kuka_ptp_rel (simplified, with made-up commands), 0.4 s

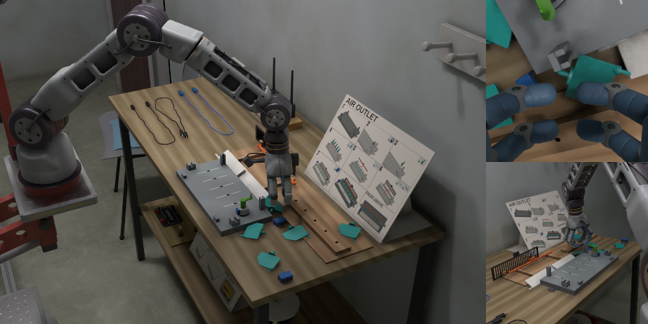R joints 37 45 82 -7 49 -99, 830 -417 42, 0 -11 -99, 39 92 -11, 15, tips 18 -16 131, 18 16 131, -18 16 131, -18 -16 131. Torso joints 323. Base. Camera 175 -1574 980, 37 77 -52, 90 -44 -1

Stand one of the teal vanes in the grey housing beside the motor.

PTP_REL {A1 -0.29, A2 1.77, A3 0.30, A4 -1.03, A5 -1.52, A6 1.13}
GRIP(15.4)
